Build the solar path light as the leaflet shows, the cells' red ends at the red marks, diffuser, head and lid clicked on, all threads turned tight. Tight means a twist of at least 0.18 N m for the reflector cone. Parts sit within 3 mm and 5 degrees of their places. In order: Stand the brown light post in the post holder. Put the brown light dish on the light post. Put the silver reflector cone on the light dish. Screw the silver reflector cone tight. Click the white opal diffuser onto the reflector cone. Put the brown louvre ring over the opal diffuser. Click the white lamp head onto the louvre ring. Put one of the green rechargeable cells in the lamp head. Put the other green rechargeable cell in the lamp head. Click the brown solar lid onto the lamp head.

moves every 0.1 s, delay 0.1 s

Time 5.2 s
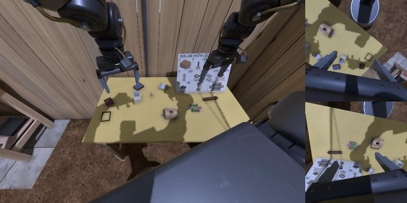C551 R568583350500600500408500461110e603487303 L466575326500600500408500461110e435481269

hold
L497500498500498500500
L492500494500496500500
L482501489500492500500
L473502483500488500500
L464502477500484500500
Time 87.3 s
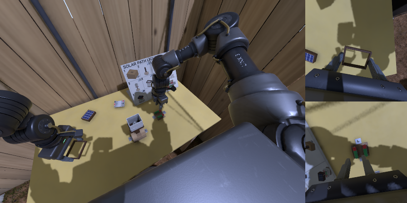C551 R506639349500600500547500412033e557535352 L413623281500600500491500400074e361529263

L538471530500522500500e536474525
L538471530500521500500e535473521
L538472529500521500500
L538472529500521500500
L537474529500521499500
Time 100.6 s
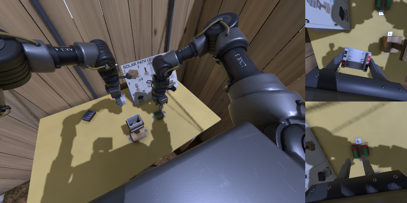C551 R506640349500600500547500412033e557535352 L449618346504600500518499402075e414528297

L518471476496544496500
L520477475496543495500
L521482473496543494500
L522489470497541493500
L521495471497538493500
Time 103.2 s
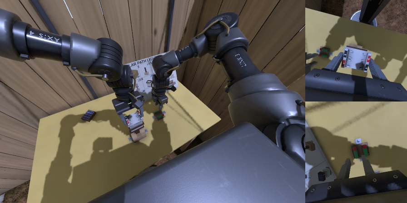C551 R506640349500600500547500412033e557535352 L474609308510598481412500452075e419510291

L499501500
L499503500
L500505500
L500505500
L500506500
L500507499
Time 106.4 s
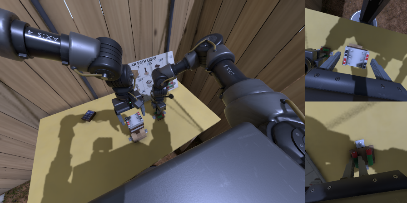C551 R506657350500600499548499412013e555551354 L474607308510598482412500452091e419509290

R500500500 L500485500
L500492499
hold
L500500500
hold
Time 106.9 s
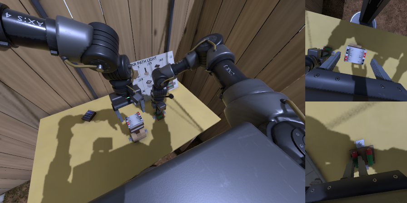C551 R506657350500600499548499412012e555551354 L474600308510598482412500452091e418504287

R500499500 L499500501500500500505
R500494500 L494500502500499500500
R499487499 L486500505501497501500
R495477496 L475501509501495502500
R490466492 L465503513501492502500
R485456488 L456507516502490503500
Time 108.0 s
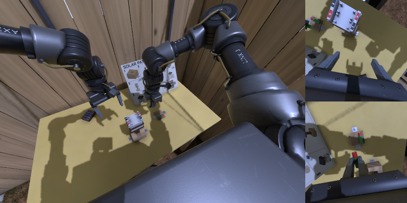C551 R495625341500600500548500412012e549528350 L444607320507599488427497432096e402508285

R474453478 L452527518503487503500
R470462475 L451527518503487503500
R465473471 L451527519503488503500
R460484467500501500500 L452528519503488503500
R458493465 L452527519503488503500
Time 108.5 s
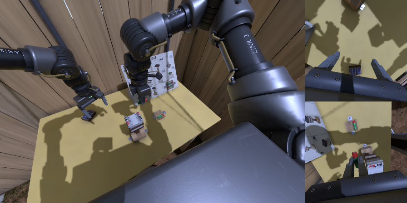C551 R481603329500600500548500412012e537512343 L418622330504600493444497417096e391519286

R458498465e454496482 L452527519503488502500
R466500471 L453526518503488502500
R475500478 L456525516503488502500
R485500487 L466519514503491502500
R493500494 L477514511502494502500
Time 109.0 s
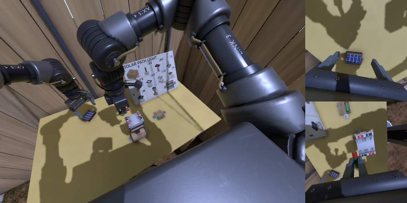C551 R462601314500600500547500412012e517510335 L394636340502600498464499407096e386533287

R498499498 L487508507501496501500
L493505504
R500500499 L497501502501499500500
L499500500
hold
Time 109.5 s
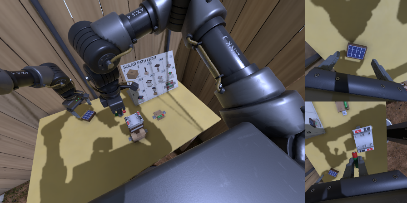C551 R459601312500600500547500412012e514510333 L386640343500600500470500405096e385538288

hold
hold
L500500500
hold
R504500500
R509501500 L500500500
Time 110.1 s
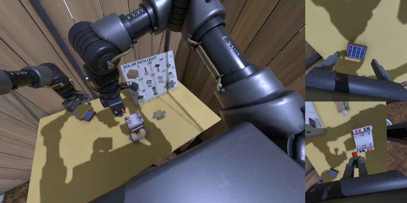C551 R460601312500600500547500412012e514511333 L386640343500600500470500405096e384538288

R518502501
R524504501
R525506500
R521507500
R513506500
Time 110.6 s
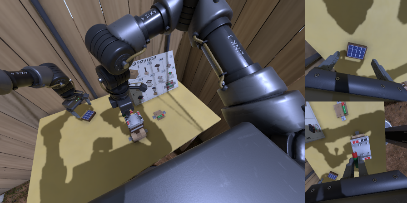C551 R468603312499600500547500412012e520511337 L386640343500600500470500405096e384538288

R506505500
hold
hold
hold
hold
R500502500
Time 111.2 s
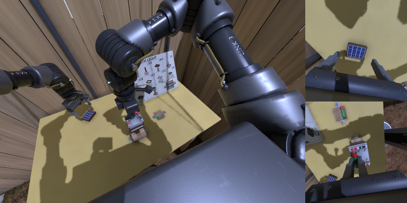C551 R472605312500600500547500412012e523513339 L386640343500600500470500405096e385538288

R500504500500499500500
R500506500
R500506500
R501506500
R501505499
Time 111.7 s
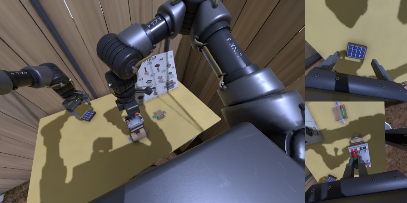C551 R472607312500600500548500412012e522514339 L386640343501600500470500405096e385538288

R500505499e498500499
R500505500
hold
R500500500
hold
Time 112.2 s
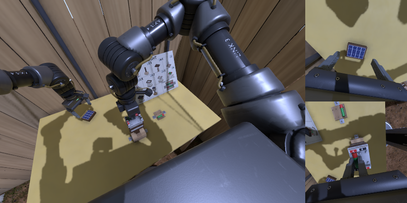C551 R472609312500600500548500412012e522515340 L386640343500600500470500405096e385538288

hold
hold
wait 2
R500500500500500500510
R500500500500500500505
hold
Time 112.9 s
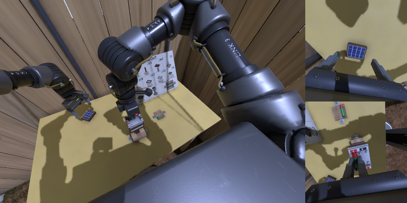C551 R472609312500600500548500412012e522515339 L386640343500600500470500405096e385538288

hold
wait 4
R500499500
R501494500
R502488500
R506483504
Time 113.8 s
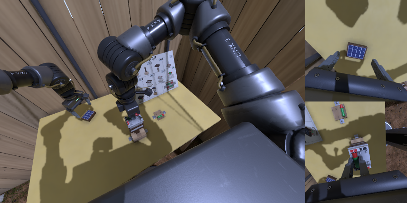C551 R472608312500600500548500412017e522514339 L386640343501600500470500405096e385538288

R513481510
R524484517
R533489525
R539500529
R540511530500500500516e544508511
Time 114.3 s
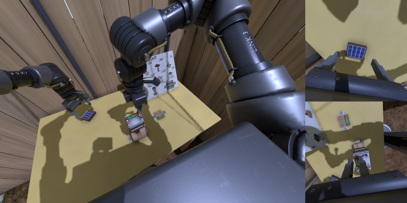C551 R481600319500600500548500412017e536509341 L386640343501600500470500405096e385538288

R537523527
R531534524
R527544520
R524549519
R522550517
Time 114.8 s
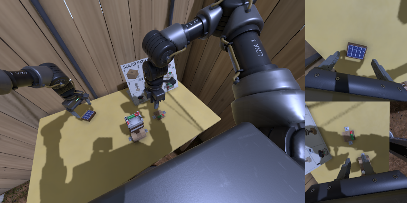C551 R499614332500600500548500412033e554520348 L386640343500600500470500405096e384538288

R522549516e516535509
R519541513
R514530510
R508519506
R504511504
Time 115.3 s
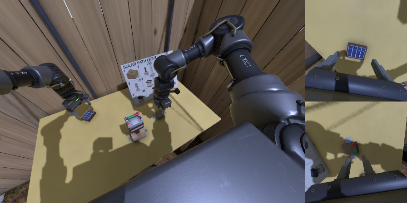C551 R510636339500600500548500412033e561538352 L386640343500600500470500405096e384538287

R502505501
R501502500
hold
hold
R500505501
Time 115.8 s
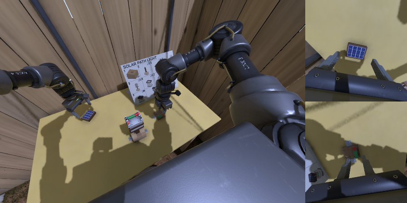C551 R511639340500600500548500412033e563540352 L386640343500600500470500405096e384538288

R500511501
R500521501
R500528500
R500529501
R500525500
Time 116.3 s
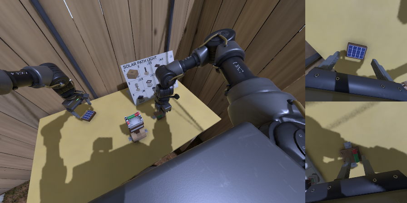C551 R511649341500600500548500412033e562546353 L386640343500600500470500405096e385538288

R500517500e495511501
R500509500500500500466
R500504500
R500503499
hold
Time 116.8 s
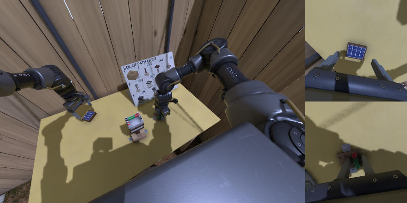C551 R511658341500600500548500412027e560554353 L386642343500600500470500405096e385540288

hold
hold
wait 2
R500495500500499500500
R500489500500497500500
R498481498500491500500
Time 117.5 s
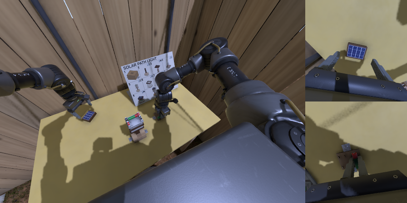C551 R511656341500600500549500413012e560554353 L386642343500600500470500405096e385539288

R495476495500483500500
R492472493500474500500
R491471492500466499500
R489470491500460500500e487473497
R489471490500457500500e487472496
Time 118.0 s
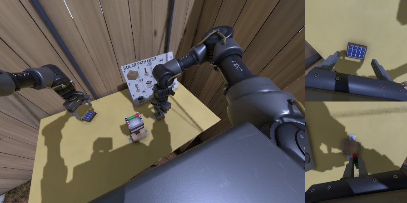C551 R508643338500600500581500442012e558544353 L386642343500600500470500405096e385539288

R489472490500457500500
R488472490500456500500
R488472490500456500500
R488472490500456500500
R488471490500456500500e489474492
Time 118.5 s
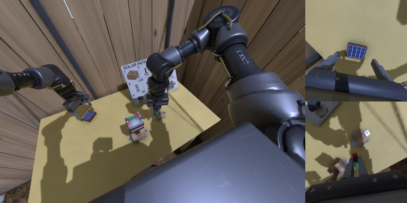C551 R501628333500600500598500517012e553531351 L386642343500600500470500405096e385539288

R489472490500457500500e490473491
R489472490500457500500
R488472490500456500500
R488472490500456500500
R488472490500456500500
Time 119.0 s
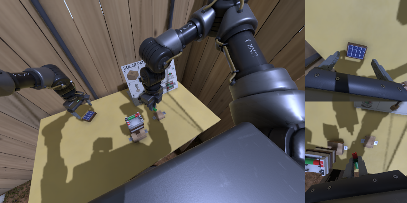C551 R495613328500600500557500582012e548518347 L386642343500600500470500405096e385539288

R486476489500456500500e489478489
R485481487500457499500
R482487485500458499500
R481491484500460500500
R483496486499468500500
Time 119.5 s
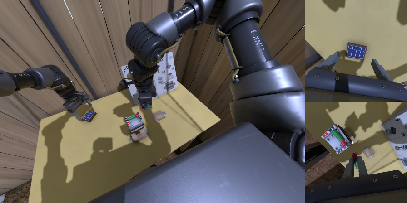C551 R487604322500600500483500599012e541509341 L386642343500600500470500405096e385540288

R488499489499477500500
R493501494500486500500
R496500497500492501500
R498500498
R500500499500499500500
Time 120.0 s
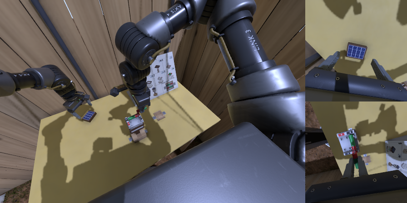C551 R482603317500600500453500588012e534508340 L386642343500600500470500405096e385540288

hold
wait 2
R497500496
R494501491
R490503484e484498494
R487504480e479498492
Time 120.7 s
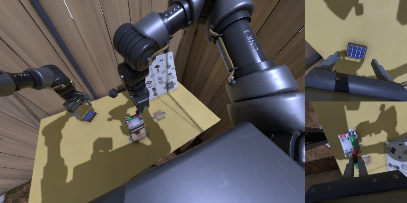C551 R481603316500600500453500588012e532508339 L386642343500600500470500405096e384540288

R487506479500499500500
R488507481
R493506488
R496504495
R499503498
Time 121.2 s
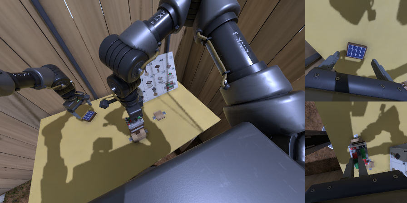C551 R475606307500600500452500588012e522508336 L386642343501600500470500405096e385539288

hold
hold
hold
R500501500
R501503500
R501505500
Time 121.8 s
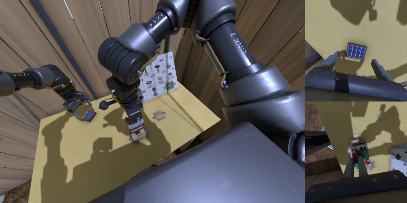C551 R475607306500600500452500588012e521509336 L386642343501600500470500405096e385539288

R500505500
R500505500
R500505500
R500506500
R500506500
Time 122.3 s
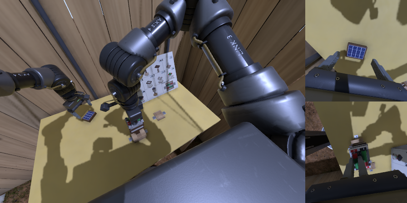C551 R475610306500600500452500588012e520511337 L386642343501600500470500405096e385539288

R500504500
R500500500
hold
hold
hold
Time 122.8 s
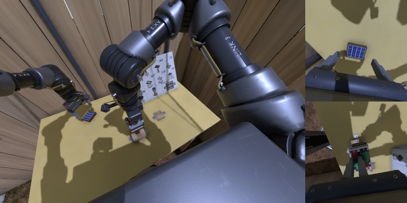C551 R475611306500600500452500588012e520512337 L386642343500600500470500405096e385540288

hold
hold
R500500500500500500510 L500505500
R500500500500500500505 L499512500
L498521500
L498527500
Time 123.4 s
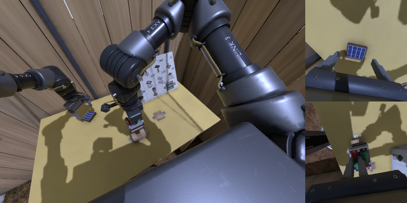C551 R475611306500600500452500588016e519512337 L386644343500600500470500405096e385541288

L499529500
L500526500
L500518500
R501499500 L500509500500499500460
R501494500 L500503500500500500460
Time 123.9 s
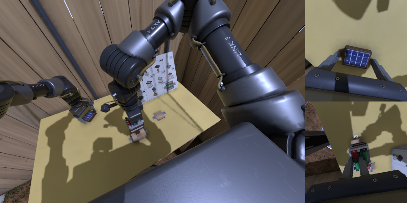C551 R475611306500600500452500588017e520512337 L385657343501600500470500404096e386551290

R500489499 L500501500500500500460
R500484499 L500501499500500500460
R500482500 L501501499500500500490
R500483500 L501501499500500500490
R500487500 L500501500500500500490
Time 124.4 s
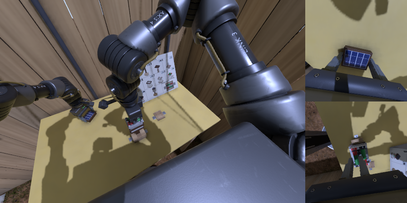C551 R475605306500600500452500588017e522508336 L385658343500600500471500404075e387552290

R500493500
hold
hold
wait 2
R504498504 L501496500
R510495509 L503489499500501500500
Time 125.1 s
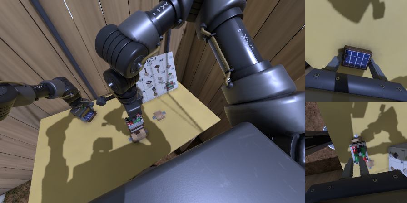C551 R475601306500600500452500588017e523506335 L385658343500600500471500404075e387552290

R520490517 L509479498500503500500
R529486524 L518472495500505500500
R536483531e550490505 L528466492500508500500
R541481535 L537463489500511500500
R542480537 L541462487500512500500
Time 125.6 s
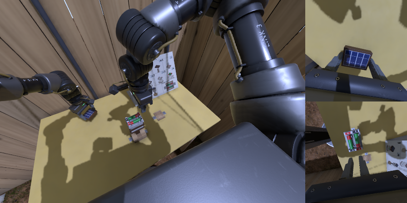C551 R486596316500600500452500588017e540503338 L392647341500600500464500407075e386541289

R542480537 L544462487500513500500
R542480537 L545463487499514500500
R541480536e547491488 L545463487499514500500
R538482533e538486483 L545463486499513499500
R532484527e529490485 L545463486499513499500
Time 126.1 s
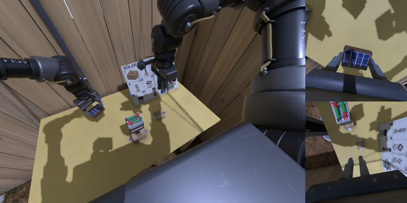C551 R508585335500600499452500588017e569500335 L414627334500600501443500418075e391523287

R522488520 L544463486499514500500
R514493513 L544464487500514500500
R507497507 L546467487500513500500
L547472487499513500500
L548478486499513499500
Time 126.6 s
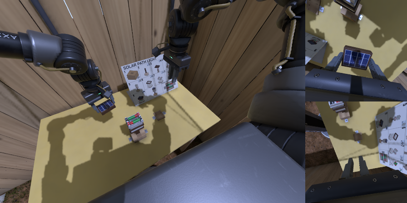C551 R519580345500600500452500588017e579498331 L438609327500600501425500434075e402507285

L547485486500512499500
L539493488500510500500
L529498491500507500500
L518499495500505499500
L509500497
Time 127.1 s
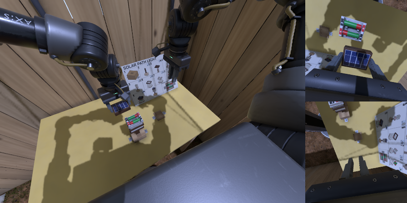C551 R519580345500600500452500588017e579498331 L459602321500600500413500450075e415502285

L504500499
hold
hold
hold
hold
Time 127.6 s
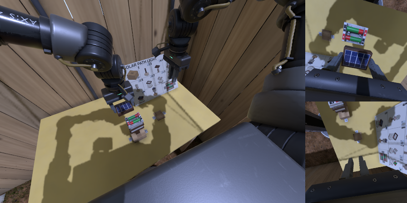C551 R519580345500600500452500588017e579498331 L462602320501600500412501452075e417502286

hold
L503500496
L508501491
L516502485
L521503481500501501500
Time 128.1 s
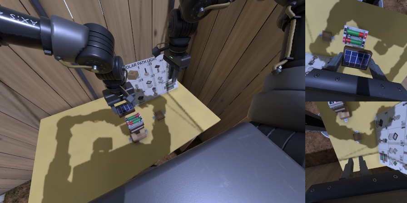C551 R519580345500600500452500588017e579498331 L464602318501600500412501452075e418502286

L522504480
L519505482
L513506487
L506506494
L502506498
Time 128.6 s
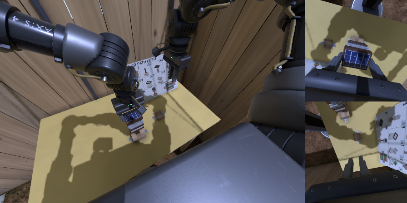C551 R519580345500600500452500588017e579498331 L473605309500600500412500453075e423502287

L500506499
L500504500
L500502500
hold
hold
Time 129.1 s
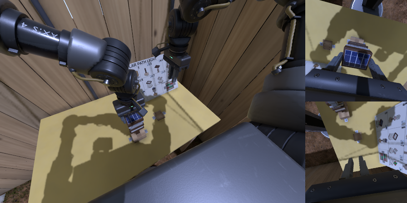C551 R519580345500600500452500588017e579498331 L474607309500600500412500453075e424504288

hold
L500501500
L500503500
L500505500
L500505500
L500505500
L500504500
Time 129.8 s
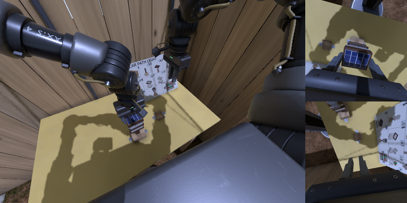C551 R519580345500600500452500588017e579498331 L474609309500600500412500453075e424505289

L500505499
L500507499
L499509500
L499510501e502504503
Le502504502
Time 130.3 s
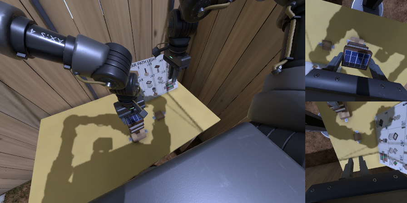C551 R519580345500600500452500588017e579498331 L474609309500600500412500453075e424506290

hold
L500508500
L499505500
L499503500
L499501500
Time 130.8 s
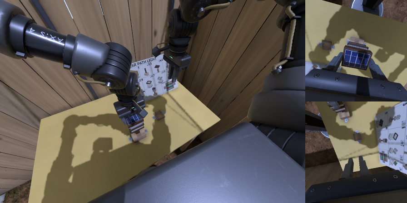C551 R519580345500600500452500588017e579498331 L474609309500600500412500453075e425505289

L500500500
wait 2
L500499500
L500497500
L500496500
L500496500
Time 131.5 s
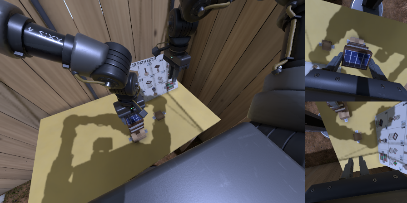C551 R519580345500600500452500588017e579498331 L474609309500600500412500453075e425505289

hold
hold
hold
R500500500500500500532 L500500500
L500501500
L500502500
